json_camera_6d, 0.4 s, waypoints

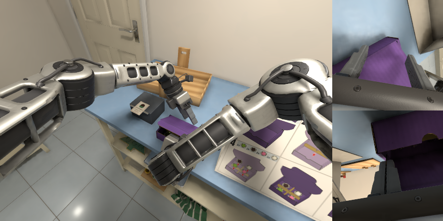R 89 108 515, 44 -11 89, -85 -38 37, 1. L 93 31 575, 49 80 36, 32 23 -92, 66. Base. Camera 512, 0 -70 -71
{"right": {"position": [0.089, 0.108, 0.515], "rotation": [-0.300, 0.918, 0.261, -0.845, -0.383, 0.373], "gripper": 0.001}, "left": {"position": [0.093, 0.031, 0.575], "rotation": [0.815, -0.562, 0.140, 0.316, 0.228, -0.921], "gripper": 0.066}, "base": [0.000, 0.000, 0.000]}

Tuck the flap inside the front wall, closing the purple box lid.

{"right": {"position": [0.089, 0.108, 0.515], "rotation": [-0.303, 0.918, 0.257, -0.845, -0.383, 0.373], "gripper": 0.000}, "left": {"position": [0.090, 0.044, 0.583], "rotation": [0.814, -0.563, 0.141, 0.318, 0.231, -0.919], "gripper": 0.066}, "base": [0.000, 0.000, 0.000]}
